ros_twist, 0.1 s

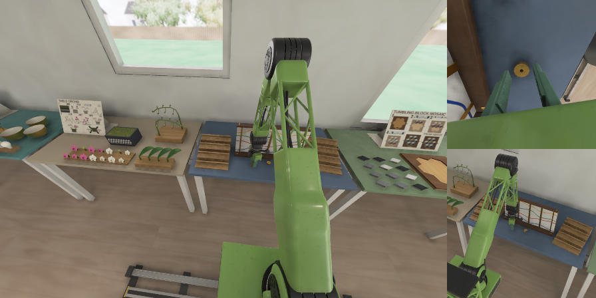R 738 71 764, 0 0 -100, -94 -33 0, 42. Base. Camera 22 204 1588, 71 8 -70, 11 -99 0

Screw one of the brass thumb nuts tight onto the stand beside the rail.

twist: {linear: {x: 0.001, y: 0.000, z: -0.053}, angular: {x: 0.00, y: 0.02, z: 0.08}}
gripper: {position: 0.042}
cmd_vel: {linear: {x: 0.000, y: 0.000}, angular: {z: 0.00}}
